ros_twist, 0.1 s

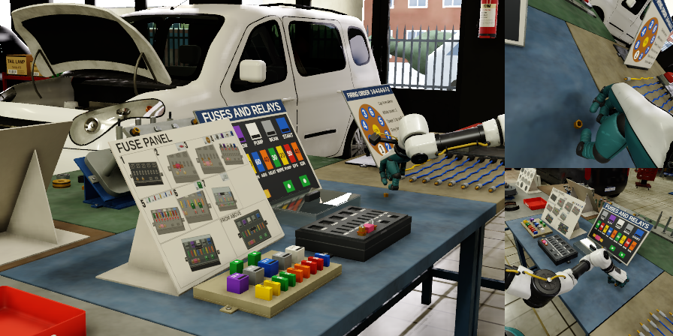R 299 -778 24, 0 -9 -100, -3 -100 9, 17, tips 17 24 106, 17 70 108, 6 43 74, -10 40 66, -21 39 59. Base. Camera 1089 1041 457, -21 -96 -19, -98 21 1

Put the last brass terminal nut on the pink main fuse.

twist: {linear: {x: 0.007, y: 0.001, z: -0.007}, angular: {x: 0.00, y: 0.00, z: 0.00}}
gripper: {position: 0.017}
thumb: {thumb_x: 0.000, thumb_y: 0.000, thumb_z: 0.000}
index: {index_x: 0.000, index_y: -0.010, index_z: 0.000}
middle: {middle_x: 0.000, middle_y: 0.000, middle_z: 0.000}
ring: {ring_x: 0.000, ring_y: 0.000, ring_z: 0.000}
little: {little_x: 0.000, little_y: 0.000, little_z: 0.000}
cmd_vel: {linear: {x: 0.000, y: 0.000}, angular: {z: 0.00}}
